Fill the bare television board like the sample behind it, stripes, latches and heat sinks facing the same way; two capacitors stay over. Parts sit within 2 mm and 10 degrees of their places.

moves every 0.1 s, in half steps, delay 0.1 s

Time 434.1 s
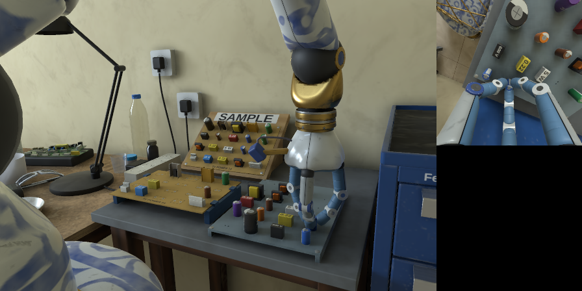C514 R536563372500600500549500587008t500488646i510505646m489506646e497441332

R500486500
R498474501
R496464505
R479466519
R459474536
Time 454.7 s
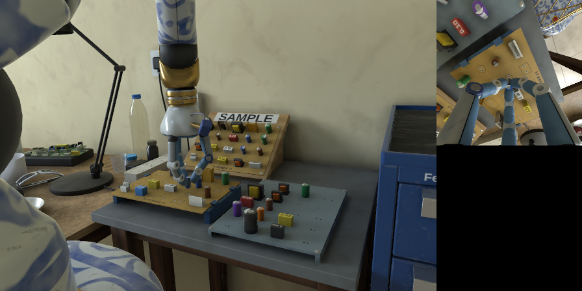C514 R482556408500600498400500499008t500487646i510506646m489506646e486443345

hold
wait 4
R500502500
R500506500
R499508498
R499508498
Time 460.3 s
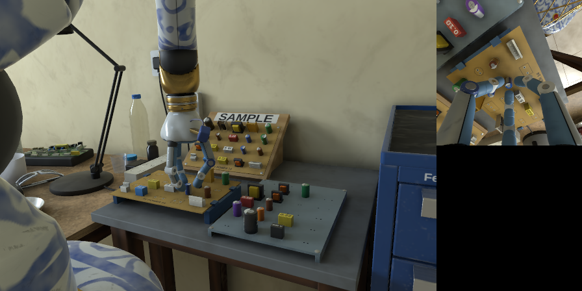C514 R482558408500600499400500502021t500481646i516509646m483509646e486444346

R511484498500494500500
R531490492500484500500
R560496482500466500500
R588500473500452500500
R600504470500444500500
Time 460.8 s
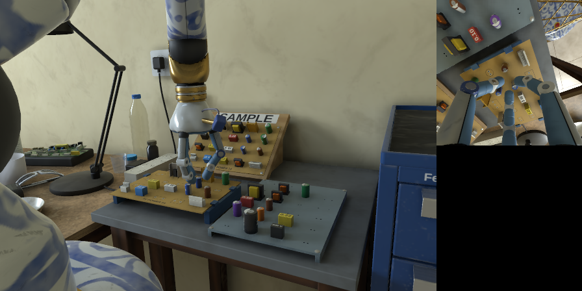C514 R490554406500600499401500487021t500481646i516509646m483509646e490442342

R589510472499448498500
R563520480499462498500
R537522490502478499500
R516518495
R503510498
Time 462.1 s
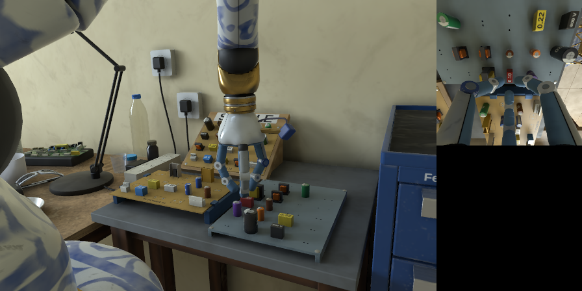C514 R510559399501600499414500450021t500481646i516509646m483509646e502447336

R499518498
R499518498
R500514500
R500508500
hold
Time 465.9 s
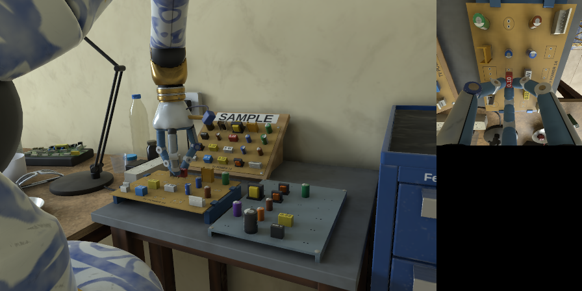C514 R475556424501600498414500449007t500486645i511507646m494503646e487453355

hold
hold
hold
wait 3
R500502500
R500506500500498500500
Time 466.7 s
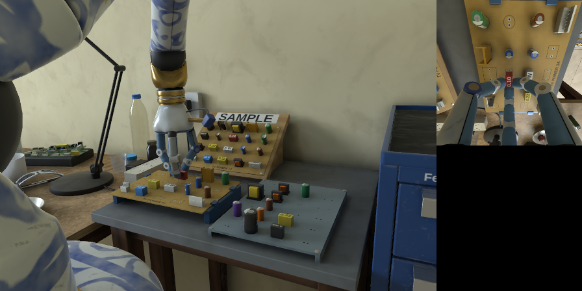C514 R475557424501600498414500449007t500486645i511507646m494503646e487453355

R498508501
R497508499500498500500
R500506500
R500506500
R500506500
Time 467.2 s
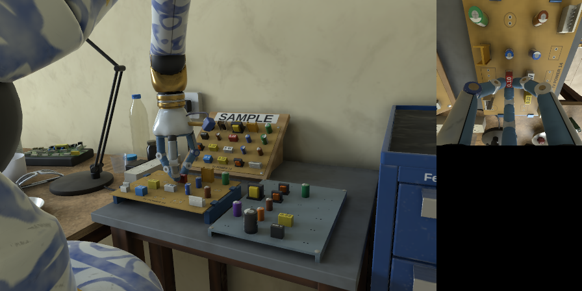C514 R475559424501600498415500447007t500486645i511507646m494503646e487454356

R500506500
R500504500
R500502500
hold
hold
Ri495497498m504498498
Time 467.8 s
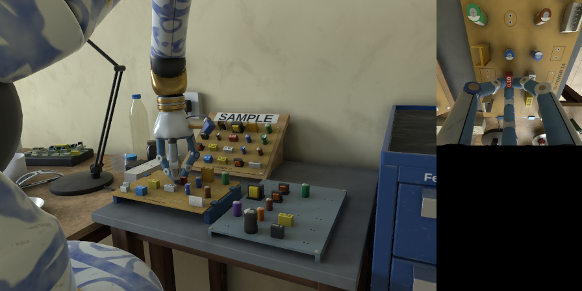C514 R475560424501600498415500447007t500486645i511507646m494503646e487455357

Rt500502499i498499499m501499499
Rt500499500i501500500m499500500
Rt500498500i501500500m499501500
Rt500498500i502501500m498501500
Rt500498500i502501500m498501500
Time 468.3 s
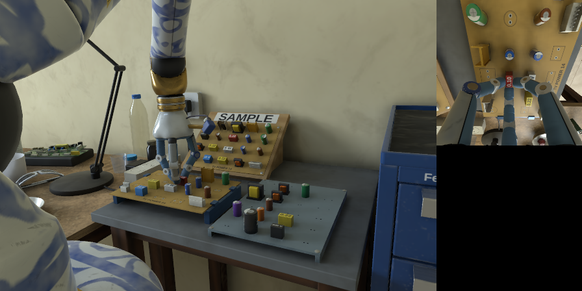C514 R475560424501600498415500447010t500484646i513508646m492504646e487455357

Rt500495500i504502500m495503500
Rt500493500i506503500m489507500
Rt500495500m489506500
Rt500497501
Ri502501501m496502501
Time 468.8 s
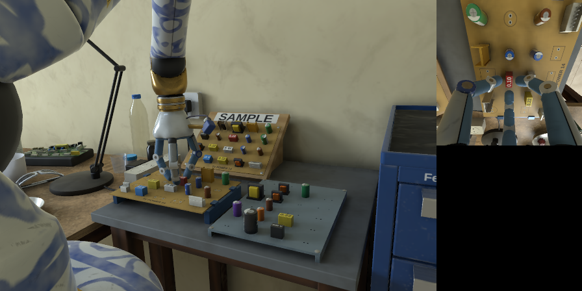C514 R475560424501600498415500447027t500477646i519511646m482510646e487455357

R502494499
R502486499
R509472496
R524460493
R553458486
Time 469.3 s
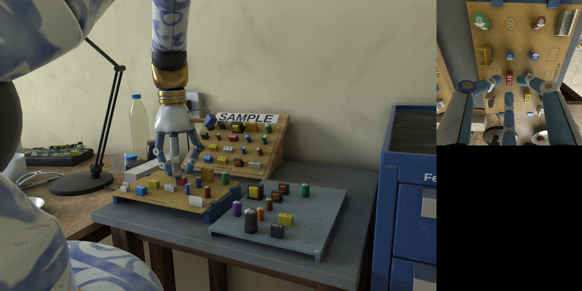C514 R477556423501600499415500447031t500476647i520512647m479511647e487453355

R582462479
R602476473
R611490472500502500500
R613498471
R613500471
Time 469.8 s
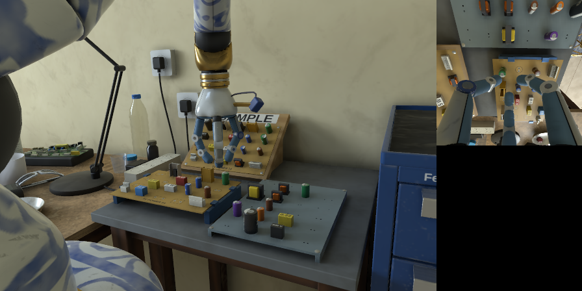C514 R502549417500600499415499448031t500476647i520512647m479511647e496450346

R613500471499500498500
R611500472
R608506472499502498500
R604516472
R581530480
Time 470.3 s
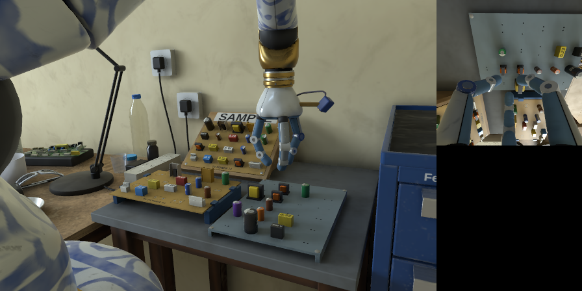C514 R532550409500600498414499449031t500476647i520512647m479511647e508455340

R552538487
R524532493
R508520497
hold
R498502501
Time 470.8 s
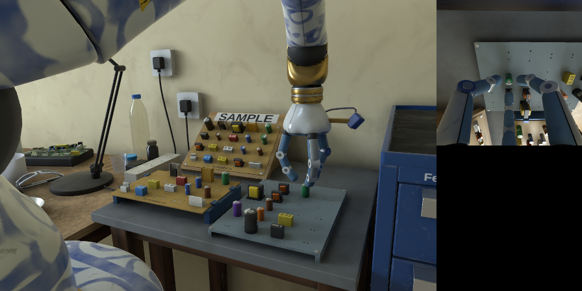C514 R542558406501600498414499449031t500476647i520512647m479511647e514461339

hold
hold
hold
R500510500502500499500t500505500i495497500m505498500
R500520500
R500520500t500505500i495497500m505497500
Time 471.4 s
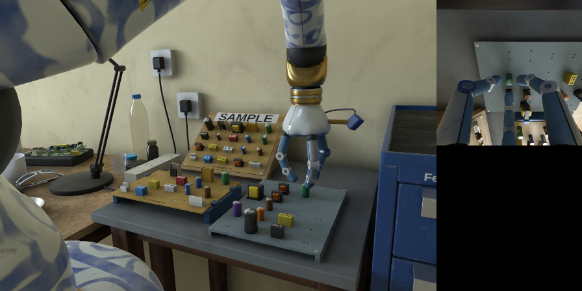C514 R542559406501600498414500449029t500477647i519511647m480511647e514461339

R500514500t500505500i495497500m505497500
R500508500t500505500i495497500m505497500
Rt500505500i495497500m505497500
Rt500505500i494497499m505497499
Rt500503498i495497497m504498497
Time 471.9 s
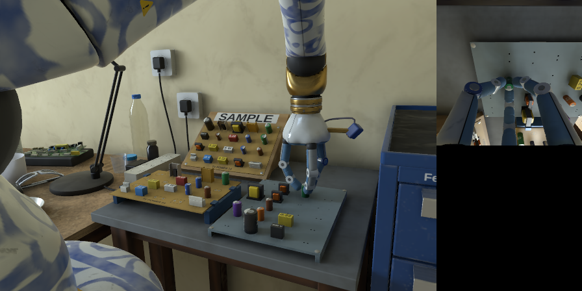C514 R542562406501600498414500449013t500485647i512507648m487507647e514463340

Rt500506497i491495495m508495495
Rt500509495i488493492m512493492
hold
Rm511494494
Rt500508496
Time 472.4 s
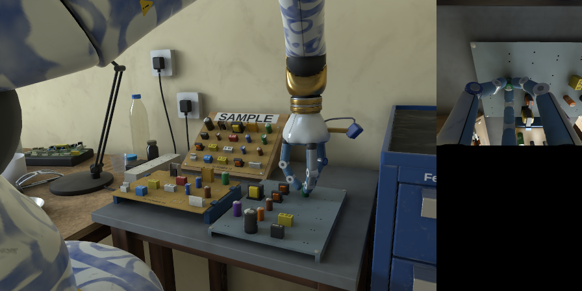C514 R542562406501600498414500449010t500486647i511507647m488506646e514463340

R500498500
R500492500
R500484500500502500500
R497470499500504500500
R494458499500510500500
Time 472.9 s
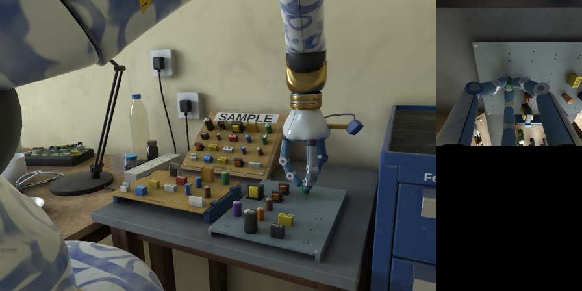C514 R542559407501600498414500449010t500486646i511507647m488507646e514462340

R486454500501528502500
R475460502501548502500
R467474505500566500500
R461488507500576500500i490493494
R460496505500580500500
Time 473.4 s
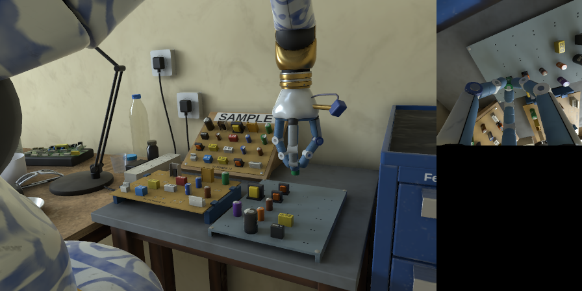C514 R536550407501600499401501490010t500486646i511507647m488506646e508455339

R459498503501582502500
R460500505501580502500
R460500505500580500500
R460500505500580500500
R460498505501580502500
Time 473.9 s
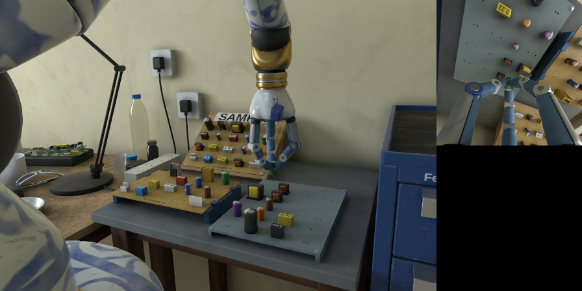C514 R525550409501600500422501562010t500486646i511506647m488506646e499449342

R459500503501580502500
R459500503500580500500
R460498505500580500500
R460498505501582502500
R461500502499582503500
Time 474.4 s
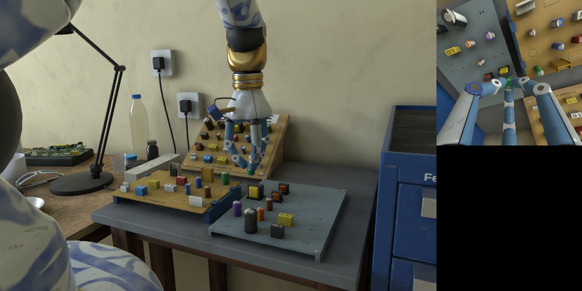C514 R514549410501600500488500599010t500486646i511506647m488506646e488444345

R462500504498580501500
R460500505500580500500
R459500503500580500500
R462500504501578502500
R464506504501574502500
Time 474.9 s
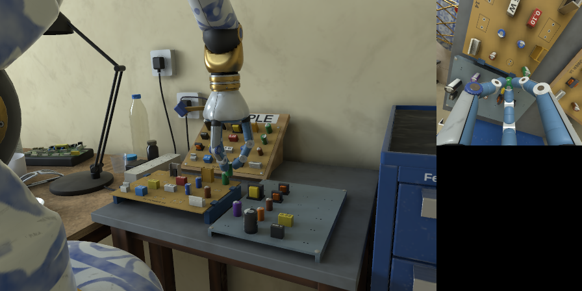C514 R503549411501600500561499580010t500486646i511506647m488506646e478442348

R473516503500556500500
R482522502500536500500
R490520499500518500500
R497514499
R500508500t500509495
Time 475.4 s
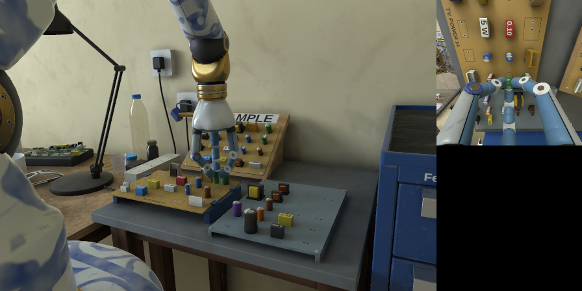C514 R497554412501600501586499551010t500486646i511506647m488506646e472442351

hold
hold
hold
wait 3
R500502500
R500506500
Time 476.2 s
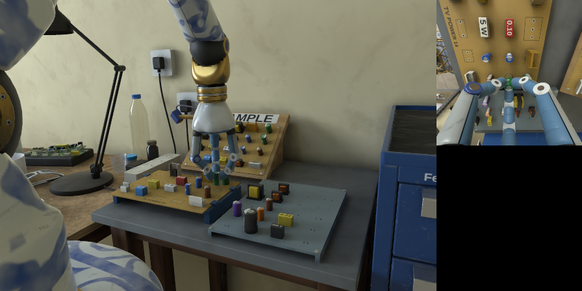C514 R497555412501600501586499551010t500486646i511506647m488507646e473443351

R500510500
R500508500
R500506500
R500506500
R500506500
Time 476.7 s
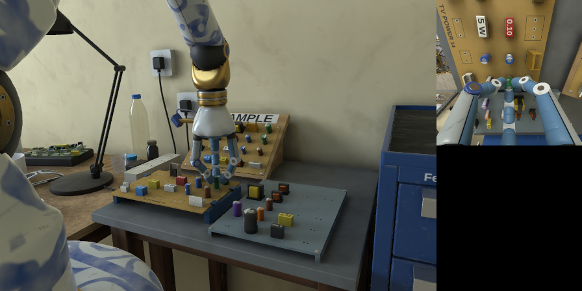C514 R497557412501600501586499551010t500486646i511506647m488507646e473444352

R500506500
R500504500
hold
hold
Rt500507496i492494495m508496496
Rt500503499i497498499m503498499
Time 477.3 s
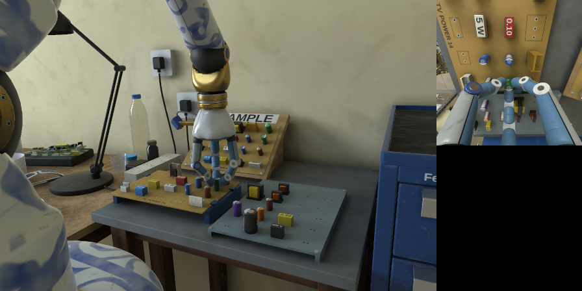C514 R497558412501600501586499551010t500486646i511506647m488507646e473444353

Rt500499500i501500500m499500500
Rt500499500i501501500m499501500
Rt500498500i501501500m499501500
Rt500498500i502501500m498501500
Rt500495500i505503500m496502500
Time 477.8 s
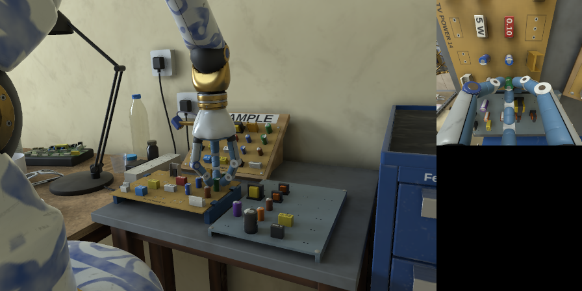C514 R497558412501600501586499551015t500483646i513508647m486508647e473444353

Rt500494500i508504500m493504500
Rt500495500
Rt500497500i504502500
hold
hold
hold
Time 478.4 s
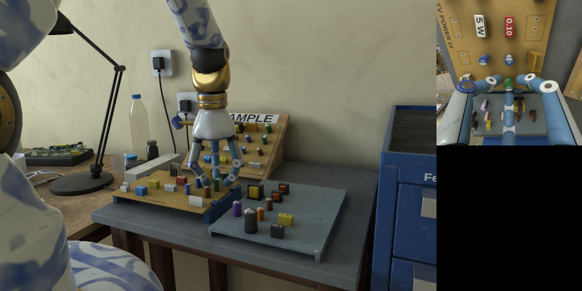C514 R497558412501600501586499551031t500477646i521512647m479512647e473444353

R502496499
R502490499
R500482500
R500476500
R509480489
R522488476
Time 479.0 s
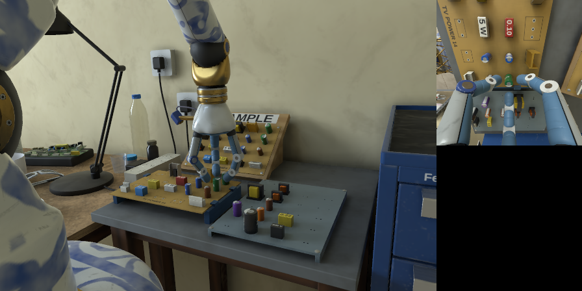C514 R498554412501600501586499551031t500477646i521512647m479512647e473443351

R543494452
R562498430
R572500416
R579500412
R577502413
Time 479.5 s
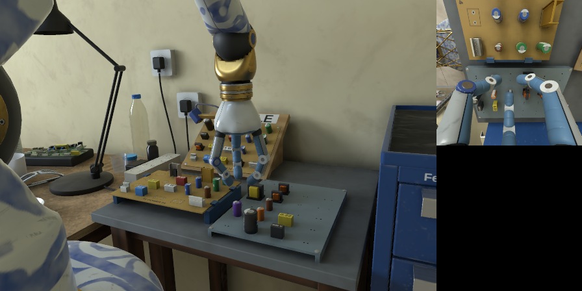C514 R511553397501600501586499551031t500477646i521512647m479512647e478438343

R573508418
R556516436
R537526459
R517526479
R506518494500502500500
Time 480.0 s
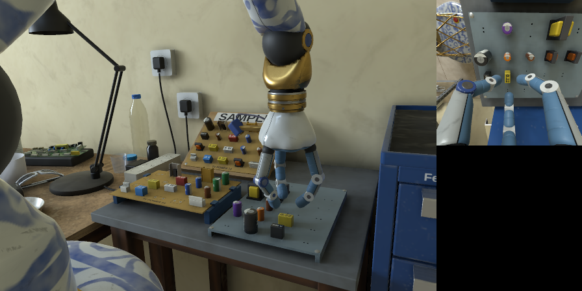C514 R527557377500600501586499551031t500477646i521512647m479512647e487437336

R500508500
hold
hold
hold
hold
R500510500t500504501i495497500m505497500
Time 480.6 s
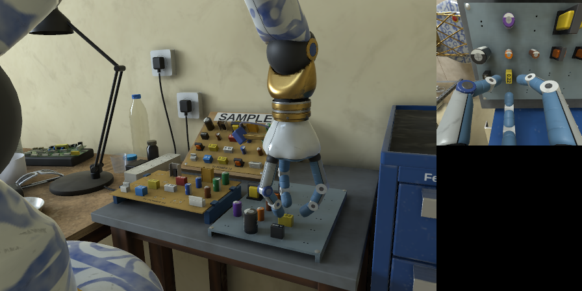C514 R528559377500600501586499550031t500477646i521512647m479512647e488438337

R501520497
R502520499t500505500i495497500m505497500
R500514500t500506500i494497500m505497500
Rt500506500i495497500m505497500e509504499
R500502500500498500500t500506500i494497500m505497500
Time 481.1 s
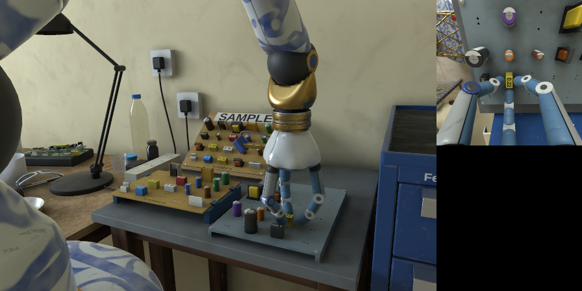C514 R528563377500600501586499550016t500484647i514508647m485508647e490440338

Ri496498499m505497499
Rt500501499i499499499m505497499
R500500500t500500499m505497500
Rt500505498i494496497m503498498
Rt500509497i489494495m506497496
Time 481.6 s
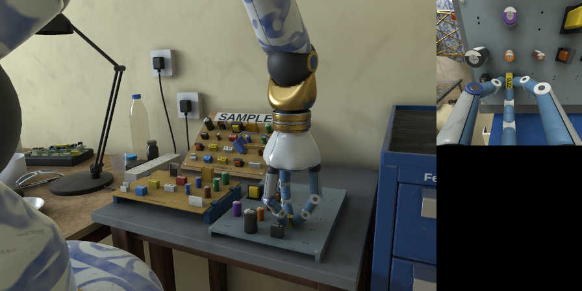C514 R528563376500600501586499551010t500485647i513507648m491505647e490440338

Rt500510496m506497495
Ri490493495
Rm507496496
Ri490492494
Ri490491494
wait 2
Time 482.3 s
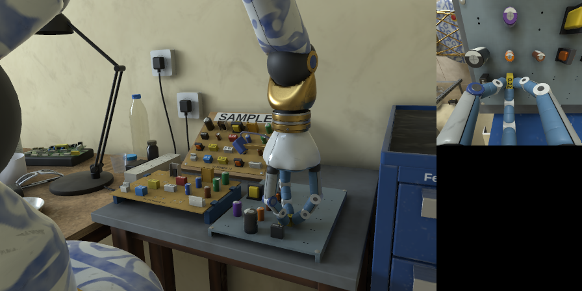C514 R528563376500600501586499551008t500487647i511508647m491505646e490440338

Rm508496496
Ri490491494
R500494500t500509496
R500486500
R500472500i489490493
R494460502m508495495
R474458512
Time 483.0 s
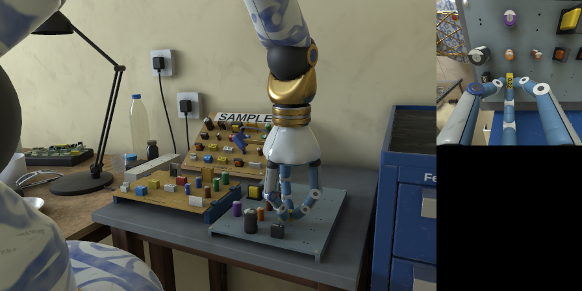C514 R528560377500600501586499551007t500487647i511507647m492505646e489438336

R451466523t500510495m509495495
R423480536i488489492
R401494546
R390500551
R390500551
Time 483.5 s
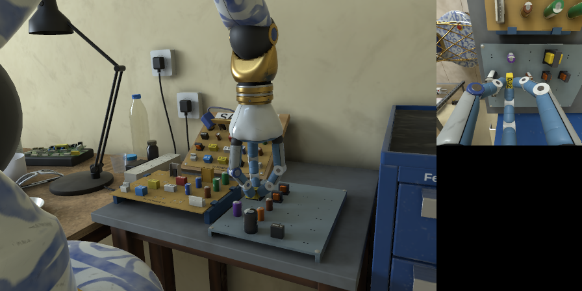C514 R512553384500600501586499551007t500487647i511507647m492505646e479434336

R390498551
R390498551
R393500549
R401504546
R425510535
